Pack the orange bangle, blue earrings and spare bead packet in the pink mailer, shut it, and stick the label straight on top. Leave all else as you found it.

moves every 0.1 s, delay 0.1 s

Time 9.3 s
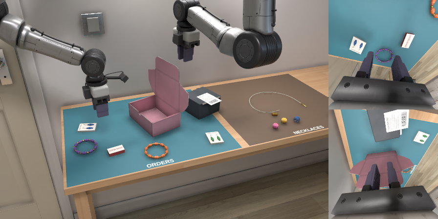C531 R518607513500600500560500420021e563573445 L443638469500600500543500409045e373550461

hold
hold
hold
hold
hold
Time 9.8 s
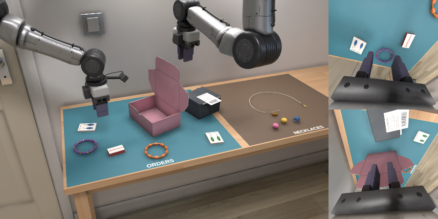C531 R518607513500600500560500420021e563573445 L443638469500600500542500409045e373550461

hold
R497499502501500501500e507501507
R493497505502499502500e517502518
R492496506502499502500e528502529
R493497504502499502500e536500537
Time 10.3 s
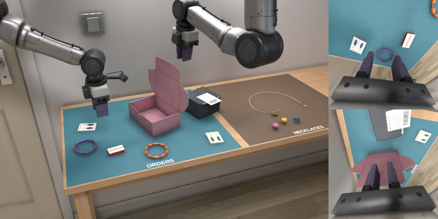C531 R516606514498600502560503420021e569573452 L443638469500600500542500409045e373550461

R498500500500499501500e540496541
R504502497498500499500e539493540
R508503495498501498500e533491534
R509503495498502498500e524492524
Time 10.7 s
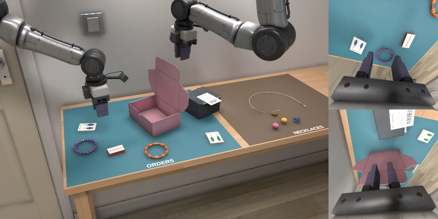C531 R516606514498600502561503421021e582572465 L443638469500600500542500409045e373550461

R506502497e513495512
hold
hold
R503501487
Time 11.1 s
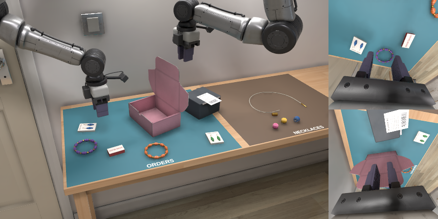C531 R518607513500600501560501420021e589570472 L443638469500600500542500409045e373550461

R508503473
R511506459
R511507454e519489469
R507510451500501500500e517488469
